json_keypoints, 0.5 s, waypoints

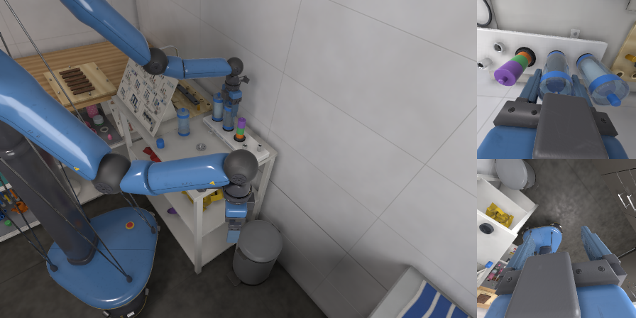R 591 -300 267, 0 0 -100, 0 -100 0, 94. L 607 371 139, 0 0 -100, -53 85 0, 57. Base. Camera 523 -698 931, 10 69 -72, 99 -4 11
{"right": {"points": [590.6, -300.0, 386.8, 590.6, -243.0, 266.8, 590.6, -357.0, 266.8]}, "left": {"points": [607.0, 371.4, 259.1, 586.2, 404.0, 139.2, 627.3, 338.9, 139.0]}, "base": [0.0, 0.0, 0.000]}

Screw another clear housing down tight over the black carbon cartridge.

{"right": {"points": [591.1, -299.9, 386.5, 591.1, -242.9, 266.5, 591.1, -356.9, 266.5]}, "left": {"points": [607.2, 371.7, 258.8, 584.5, 409.1, 138.9, 629.3, 334.5, 138.7]}, "base": [0.1, -0.1, 0.000]}
